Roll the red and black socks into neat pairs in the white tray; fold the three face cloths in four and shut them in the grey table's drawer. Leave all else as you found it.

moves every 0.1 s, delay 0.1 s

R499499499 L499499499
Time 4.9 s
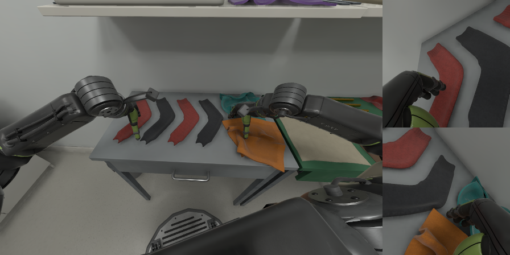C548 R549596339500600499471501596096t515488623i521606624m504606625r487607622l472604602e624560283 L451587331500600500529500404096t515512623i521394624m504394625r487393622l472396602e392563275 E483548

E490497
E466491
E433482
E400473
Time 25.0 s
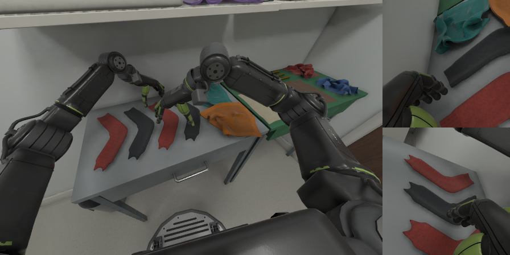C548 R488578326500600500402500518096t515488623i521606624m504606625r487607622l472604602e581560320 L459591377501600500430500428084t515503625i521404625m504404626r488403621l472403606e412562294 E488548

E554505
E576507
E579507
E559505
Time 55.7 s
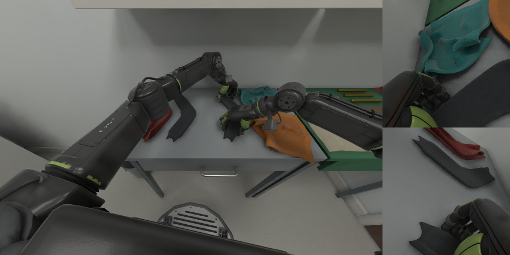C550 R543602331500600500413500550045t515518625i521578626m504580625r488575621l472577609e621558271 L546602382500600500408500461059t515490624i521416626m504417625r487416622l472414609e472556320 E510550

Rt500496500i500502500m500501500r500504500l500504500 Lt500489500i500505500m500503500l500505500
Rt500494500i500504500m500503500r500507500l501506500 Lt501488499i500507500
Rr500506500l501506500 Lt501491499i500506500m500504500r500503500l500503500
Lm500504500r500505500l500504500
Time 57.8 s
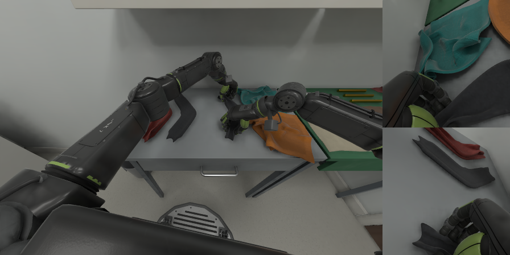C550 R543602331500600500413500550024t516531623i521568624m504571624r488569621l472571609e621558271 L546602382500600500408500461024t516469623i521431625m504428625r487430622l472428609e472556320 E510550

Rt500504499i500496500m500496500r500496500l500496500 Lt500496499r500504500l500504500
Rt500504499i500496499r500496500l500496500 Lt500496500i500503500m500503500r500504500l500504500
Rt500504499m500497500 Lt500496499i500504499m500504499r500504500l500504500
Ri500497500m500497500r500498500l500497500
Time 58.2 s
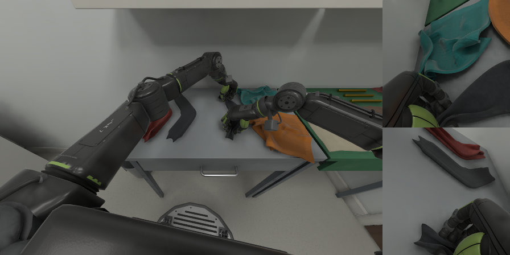C550 R543602331500600500413500550014t516536622i521563624m504567624r488564621l472566609e621558271 L546602382500600500408500461014t516463622i521436624m504433624r487436622l472434609e472556320 E510550

Rt500502500r500498500 Lt500497499i500503499m500503499r500503500l501503500
Rt500502500i500498500m500498500r500498500l500498500 Li500502500m500502500
Rt500503500i500498500m500498500r500498500l500498500
Ri500497500m500497500r500497500l500498500 Lt500498500r500501500l500501500
Rt500502500l500498500 Li500502500m500501500r500501500l500501500
Rt500502500i500497500m500497500r500497500l500498500 Ll500502500
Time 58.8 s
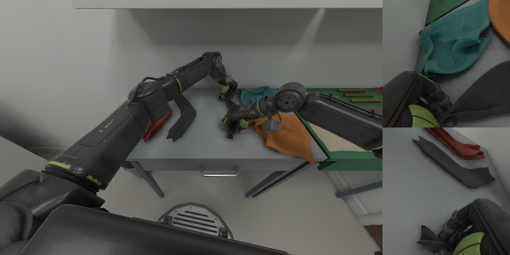C550 R543602331500600500413500550007t516539622i521560624m504563624r488561621l472563609e621558271 L546602382500600500408500461009t516461622i521438624m504436624r487438622l473436609e472556320 E510550

Rl500497500 Lt500498500i500502500m500502500r500502500
Rt500499501i500499500r500498500 Ll500502500
Rt500497501i500501500r500498500l500498500 Li500502500r500502500
R499498499t499496501r500498500l500498500 L498498499t499501500i500501500r500502500l500502500
R498495499r500498500 L498495499t499502501
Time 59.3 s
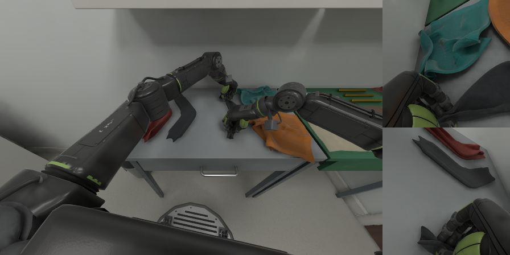C550 R543602331500600500413500550006t516538623i521559624m504561624r488558621l472559609e621558271 L546602382500600500408500461006t517460622i521440624m504438624r487441622l473439609e472556320 E510550

R498492499t500497501i500501501m500500501e500493501 L497493499t499504501i500499500m500500501
R498491499 L497491498t499504501e497495501
R498490499t500498501 L497490498i500498501e497491501
R497489499 L497489499t500503501e499490501
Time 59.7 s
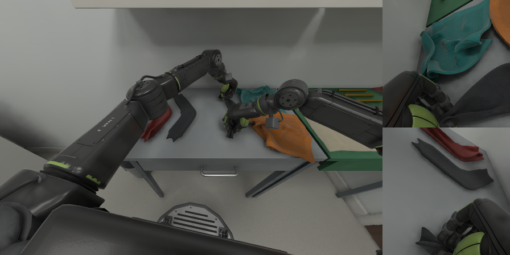C550 R542599331500600500413500550010t515535624i521560625m504561625r488556621l472558609e621555271 L545599382500600500408500461010t515464623i521440624m504438625r487442622l473440609e471553321 E510550

R497489500r500499500l500499500 L497489499
R497489500t500496500i500503500m500502500r500507500l500505500 L497490499r500501500
R497490499l500506500 L497490499t500504501i500499500m500499500r500494500l500494500
R498492499m500502500r500507500l501506500 L497491499r500494500
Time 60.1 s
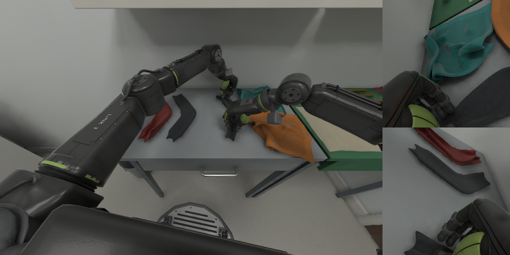C550 R541595331500600500413500550014t515532624i521561625m504562625r488559621l472560609e620553272 L545595382500600500408500461013t515466624i521438625m504438625r487442622l473440609e470550321 E510550

R498494499l501504500 L498493499r500495500
hold
hold
hold
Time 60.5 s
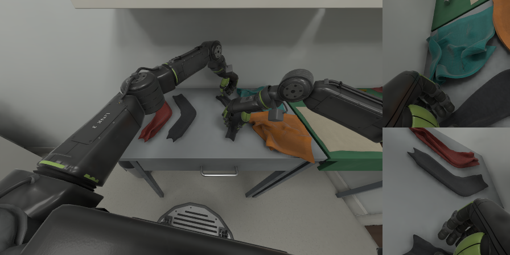C550 R541593331500600500413500550018t515530624i521563625m504563625r488564621l473565609e620553273 L544593383500600500408500461017t515469625i521437625m504437625r487436622l473434609e470550321 E510550

hold
hold
L498500498
hold
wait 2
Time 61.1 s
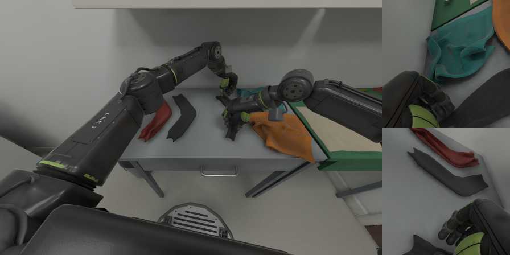C550 R541593331500600500413500550018t515530624i521563625m504563625r488564621l473565609e620553273 L544593382500600500408500461017t515469625i521437625m504437625r487436622l473434609e469550321 E510550

R500499500t500496501i500504500m500504500r500504500l500504500 Lt500504500i500496500m500496500r500496500l500496500
Rt500494501i500507500m500507500r500506500l500507500 L500499498t500506500i500494500m500495500r500495500l500495500
R501499500t500493500i500508500m500507500r500507500l500508500 L500499497t500508500i500492500m500492500r500492500l500492500
Ri500504500l500504500 L500499497t500505500i500495500m500496500r500496500l500496500
R500500499t500494500i500506500m500506500r500506500l500506500 L500499497t500507500i500493500m500493500r500493500l500493500
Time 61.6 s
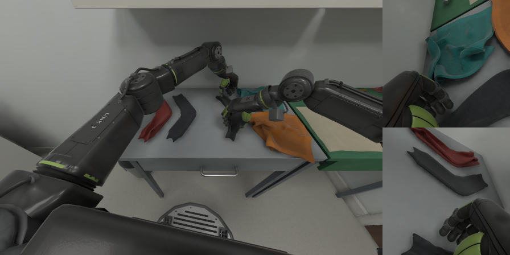C550 R542593331500600500413500550032t515524624i521570625m504570625r488571621l473573609e620553272 L544593382500600500408500461032t515477625i521430625m504430625r487429622l473427609e469550321 E510550

R500500500 L500500497i500496500m500496500l500496500
R500500500t500494500i500506500m500506500r500506500l500506500 L500500498t500508500i500493500m500492500r500492500l500493500
R500500500t500495500i500504500m500504500 L500500498t500504500i500496500m500496500r500496500l500496500
R500500499t500494500i500505500m500505500r500505500l500505500 Lt500506500i500494500m500494500r500494500l500494500
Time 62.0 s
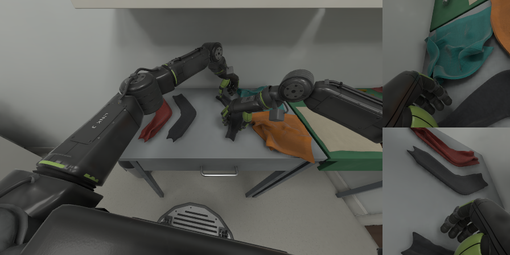C550 R542594331500600500413500550045t515517624i521577625m504577626r488577621l473579610e620553272 L545594381500600500408500461047t515484625i521422625m504422625r487422622l472420610e469550321 E510550

R500500499i500504500m500504500r500504500l500504500 L499500498m500496500
R500501499t500496500i500504500m500504500r500504500l500504500 L499501498t500506500i500495500m500495500r500495500l500495500
R500501500t500496500i500504500m500504500r500504500l500504500 L499501498i500496500m500496500r500496500l500496500
R500501500 L499500498t500504500i500496500m500496500l500497500
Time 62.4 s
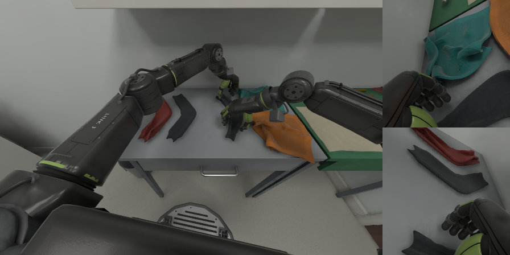C550 R543594331500600500413500550055t515512625i521582625m504582626r488582622l473585610e620553272 L545595381500600500408500461058t515490625i521417625m504417625r487416622l472414610e468551321 E510550

Rr500502500 L499500498r500497500l500498500
R499501499 L499501499
R499502499 L499501499r500499500
R499503499 L499502499
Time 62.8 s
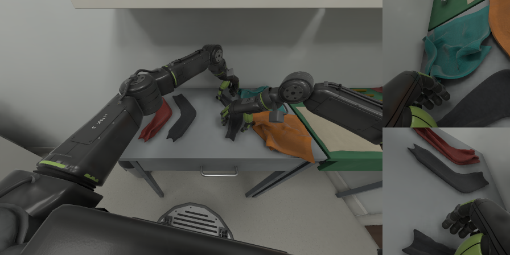C550 R543595331500600500413500550057t515511625i521583625m504583625r488583621l473586610e620554272 L545595381500600500408500461061t515491625i521415625m504415625r487414622l472412610e468551321 E510550

R499504499 L499504499
R499506499 L499506499
R499508500 L499508499
R499509500 L499508499
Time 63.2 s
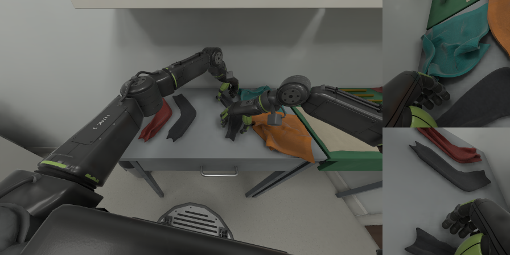C550 R543598331500600500413500550057t515511625i521583625m504583625r488583621l473586610e621555272 L545598381500600500408500461062t515491625i521415625m504415625r487414622l472412610e468553321 E510550

R499508499 L499508499
R499506499 L499506499
R499504500 L499504499
hold
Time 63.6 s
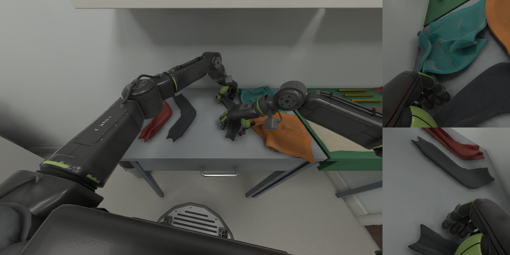C550 R543602331500600500413500550057t515511625i521583625m504583625r488583621l473586610e620557271 L545602381500600500408500461061t515491625i521415625m504415625r487414622l472412610e468555321 E510550

hold
R499499499t500501500i500499500m500499500r500499500l500498500 Lr500502500l500502500
Rt501506500i500497500m500498500 Lt500495500i500503500m500501500
Rt500501500i500499500m500499500 L499500499t501488499i500506500m500503500
Lt501482498i500510499m500505499
Rt500500499i500499500m500499500r500498500l500498500 Lt501483497i500510499m500507499r500503500l500502500
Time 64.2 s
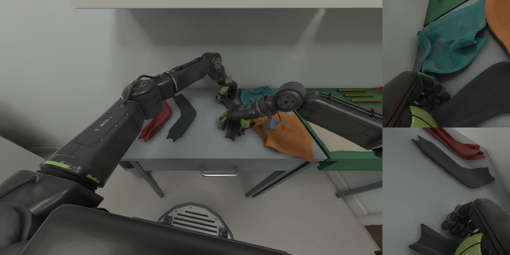C550 R543602331500600500413500550053t515514625i521581625m504582626r488583622l473584610e621557272 L546602381500600500408500461052t515485624i521419625m504417625r487416622l472414610e468555321 E510550

Rt500506500i500497500m500498500 Lt500490498i500509499m500507499r500510500l500510500
Rt500501500i500499500m500499500r500498500 Lt499512502i500495501m500499501r500502500l500501500
Ri500499500m500499500 Lt499515502i500491501l500499499
Li500489501
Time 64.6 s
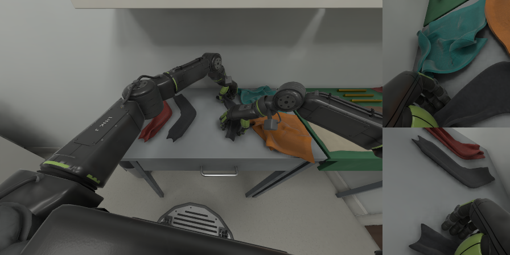C550 R543602331500600500413500550049t515516624i521580625m504581626r488581622l473582610e621557272 L546602381500600500408500461040t515478624i521425625m504421625r487421622l472419610e468555321 E510550

Lt500507500i500492500
Lt500503500
Rt500505500i500495500m500495500r500495500l500497500 L499498499t500494500i500503500m500505500r500505500l500506500
R498496499 L497496499t500494500
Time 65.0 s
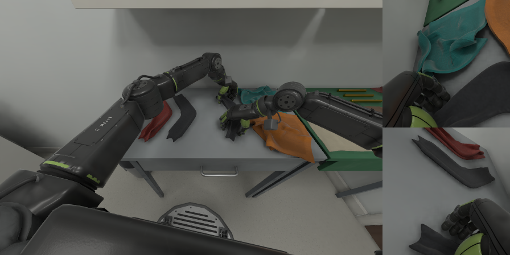C550 R543602331500600500413500550051t515514624i521579625m504580626r488580622l473582610e621557272 L546602381500600500408500461056t515488624i521415625m504419625r487419622l472417609e468555321 E510550

R496493499i500495500m500495500r500495500l500497500 L496493499r500505500l500506500
R494491499t500504500i500495500m500494500r500495500l500497500 L495491499t500496500i500505500m500505500r500505500l500506500
R494490499t500504500i500495500m500495500r500495500l500497500 L494489499i500505500m500505500r500505500l500506500
R495489499t500504500i500495500m500494500r500495500l500497500 L493489499t500497500i500505500m500505500r500506500l500506500
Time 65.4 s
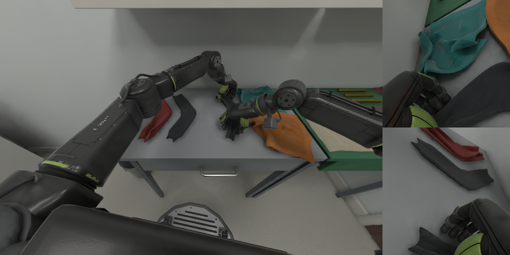C550 R541599331500600500413500550038t515520624i521573625m504573626r488574622l473578610e620556273 L544599381500600500408500461042t515481624i521422626m504426625r487425622l472425609e466554322 E510550

R494489499t500504500i500495500m500494500r500495500l500497500 L493488499t500496500i500505500m500505500r500506500l500506500
R494489499t500504500i500495500m500494500r500495500l500497500 L494488499t500496500i500505500m500505500r500506500l500505500
R494488499t500504500i500495500m500494500r500495500l500496500 L494488500t500496500i500505500m500505500r500506500l501505500
R494488499t500505500i500495500m500494500r500495500l500496500 L494489499t500496500i500505500m500505500r500506500l501505500
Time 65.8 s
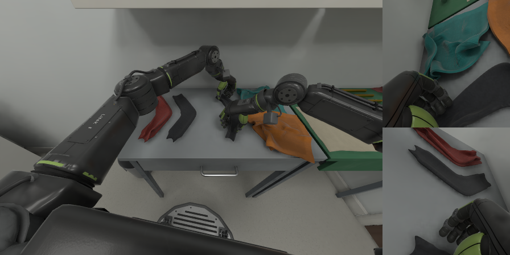C550 R539595331500600500413500550027t515524625i521566626m504566626r488567622l472574610e619554274 L542595381500600500408500461032t515477624i521428626m504432625r487433622l472433609e463551322 E510550

R494490499t500505500i500495500m500494500r500495500l500496500 L494490499t500496500i500505500m500505500r500506500l500505500
R495491499t500505500i500494500m500494500r500495500l500495500 L495491499t500496500i500506500m500505500r500506500l500504500
R496493500t500505500i500494500m500494500r500495500l500495500 L496493499t500495500i500506500m500505500r500506500l500504500
Rt500505500i500494500m500494500r500495500l500494500 L497495499t500495500i500506500m500505500r500506500l500505500
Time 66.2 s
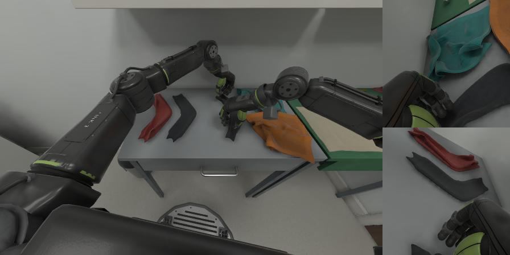C550 R537591331500600500413500550014t515530625i521560626m504558626r488561622l472568610e618552275 L540591381500600500408500461021t515473624i521435626m504438625r487440622l472438609e462550323 E510550

R499498499t500505500i500494500m500494500r500495500l500494500 L498498499t500495500i500506500m500505500r500506500
Rt500505500i500494500m500495500r500495500l500494500 Lt500495500i500506500m500505500r500506500l500505500
R499499499t500505500i500495500r500495500l500494500 Lt500495500i500506500m500505500l500505500
Rt500505500r500495500l500494500 Lt500495500i500506500m500505500
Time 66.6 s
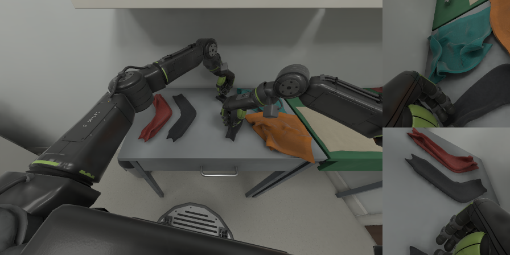C550 R537591331500600500413500550000t515537625i521552626m504551626r488554622l472560610e618552275 L540591381500600500408500461007t515466624i521443626m504445625r487448622l472445609e461550323 E510550

Rt500505499m500499499l500494500 Lt500495500i500506500m500504500
Rt500497500i500506500m500508500r500506500l500502500 Lt500501500i500498500m500494500r500492499l500493500
R501499499i500509501m500508500r500508500l501505499 L501499499i500495499l501493500
R502499499t500497500i500508500m500506500r500506500l501504499 L502499499i500493500r500492500l500493500
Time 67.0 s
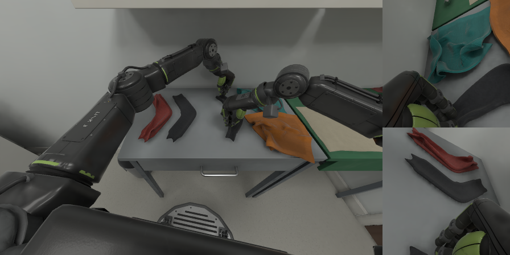C550 R537591331500600500413500550000t515538624i521553626m504554625r488554622l472557610e618552275 L540591381500600500408500461003t515463624i521446626m504445625r487445621l472443609e462550323 E510550

R503499500t500494500i500509500m500507500r500507500l500507500 L503499499t500506500i500492500m500493500r500493500l500492500
R503500500t500497500i500504498m500503500r500503500l500503500 L503499499l500494500
R503500499t500491500i500509499m500508500r500508500l500508500 L503499499t500508500i500492500m500492500r500492500l500492500
R503500499t500496500i500504499m500504500r500503500l500504500 L502500499t500504500i500496500m500496500r500496500l500496500
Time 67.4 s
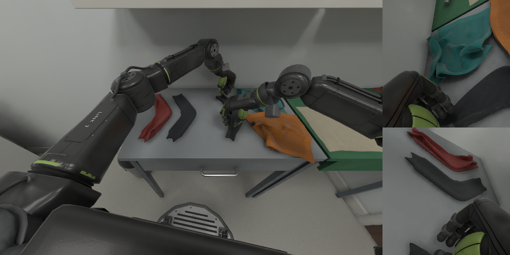C550 R539591331500600500413500550013t515533624i521560626m504561625r488562622l472564609e619553274 L541591381500600500408499461017t515469624i521437626m504437625r487437621l472434609e464550322 E510550

R502500499t500491500i500509500m500509500r500508500l500509500 L502500499t500508500i500492500m500493500r500492500l500492500
R502500499t500496500i500504500m500504500r500504500l500504500 L502501499t500505500i500496500m500496500r500496500l500496500
R502500499t500492500i500508500m500508500r500508500l500508500 L502500499t500508500i500492500m500492500r500492500l500492500
R502500499t500496500i500504500m500504500r500504500l500504500 L502500499t500504500i500496500m500496500r500496500l500496500
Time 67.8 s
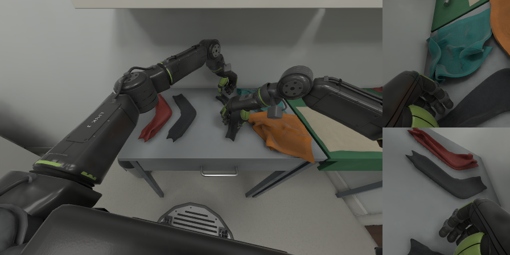C550 R540591331500600500413500550029t515525624i521569625m504569625r488569622l472572609e619553273 L543591381500600500408500461032t515476624i521430626m504430625r487429621l472427609e466550322 E510550

R501501500t500493500i500507500m500507500r500507500l500507500 L502501499t500507500i500493500m500493500r500493500l500493500
R501501500i500504500m500504500r500504500l500504500 L501501499i500496500m500496500r500496500l500496500
R501501499t500494500i500506500m500505500r500506500l500505500 L501501499t500507500i500494500m500494500r500494500l500494500
R501501499m500504500l500504500 L501501499
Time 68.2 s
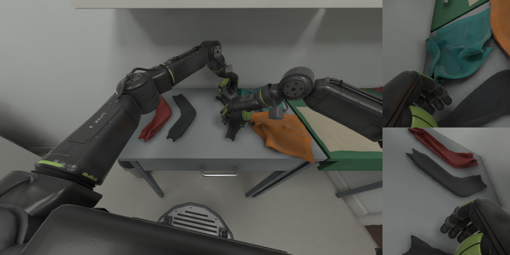C550 R541592331500600500413500550043t515518624i521576625m504576625r488576622l472579609e620553273 L544592381500600500408500461046t515483624i521423626m504423625r487422621l472420609e467550322 E510550

R501502499t500495500i500505500m500504500r500505500l500504500 L501501499t500505500i500495500m500495500r500495500l500496500
R501502499t500496500i500504500m500504500r500504500l500504500 L501501499t500504500i500496500m500496500r500496500l500496500
R501502499 L501501499r500496500
R501502500t500497500i500502500m500503500r500503500l500503500 L500502499t500503500i500497500m500497500l501498500
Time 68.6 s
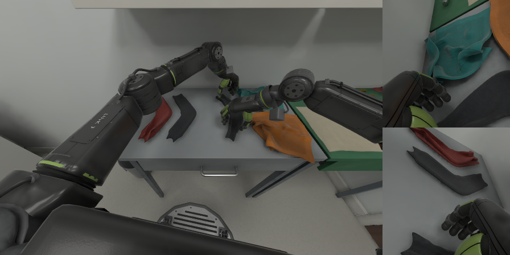C550 R542594331500600500413500550054t515513624i521581625m504581626r488582622l472584609e620554272 L545593381500600500408500461057t515489625i521417626m504417625r487416621l472414609e468551321 E510550

R500502500 L500502499l501499500
R500502499i500501500r500501500 L500502499t500502500r500499500l500499500
R500502499 L499502499l500499500
R499502499 L499502499
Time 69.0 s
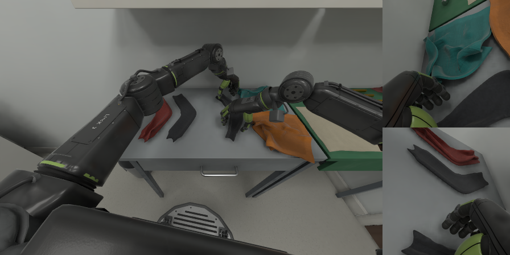C550 R543595331500600500413500550057t515511625i521582625m504583625r487584622l472586609e620555272 L545595381500600500408500461061t515491625i521415626m504415625r487415621l473413609e468552321 E510550

R499503499 L499503499
R499505499 L499505499
R499507500 L499507499
R499508500 L499507499
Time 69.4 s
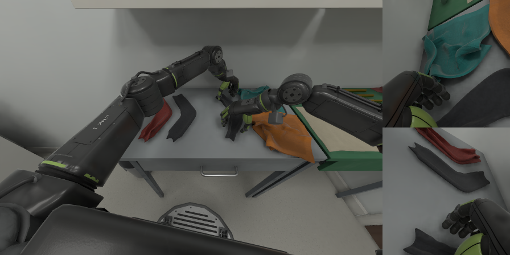C550 R543597331500600500413500550057t515511625i521583625m504583625r487584622l472586609e620556272 L545597381500600500408500461062t515492625i521415626m504415625r487415621l473412609e468553321 E510550

R499508499 L499507499
R499508499 L499507499
R499506499 L498506499
R499504499e500499500 L498504499
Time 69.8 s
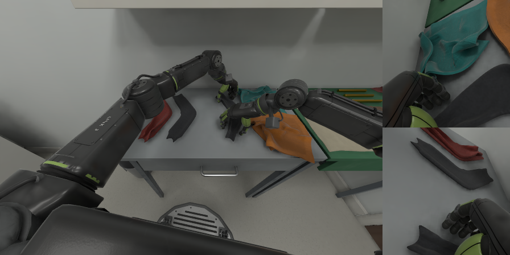C550 R543601331500600500413500550057t515511625i521583625m504583625r487584622l472586609e620558271 L545601381500600500408500461062t515492625i521415626m504415625r487415621l473412609e468555321 E510550

L499501499
R499500500
hold
Rt500501500i500499500m500499500r500499500l500498500 Lt500499500r500502500l500502500
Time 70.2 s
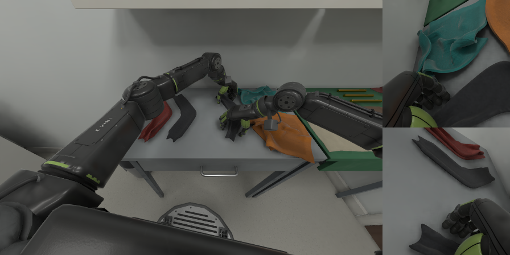C550 R543602331500600500413500550057t515511625i521583625m504583625r487584622l472586609e621557271 L545602381500600500408500461062t515492625i521415626m504415625r487415621l473412609e468556321 E510550

Lt500494500i500502500m500502500
L499500499t501488500i500506500m500503500
Lt501482498i500509499m500505499
R499499499 Lt500503500i500500499m500501500
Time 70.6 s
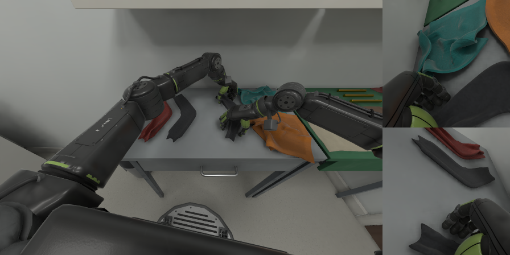C550 R543602331500600500413500550056t515511625i521582625m504582626r488583622l472584609e621557271 L545602381500600500408500461043t516478624i521421625m504419625r487416621l473414609e469556321 E510550

Rr500497500l500498500 Lt499507500i500499500m500501500r500502500l500502500
Rt500505500i500497500m500498500
Rt500502500i500498500r500498500 Lt500507500
Rt500506500i500497500m500498500 Lt500504500
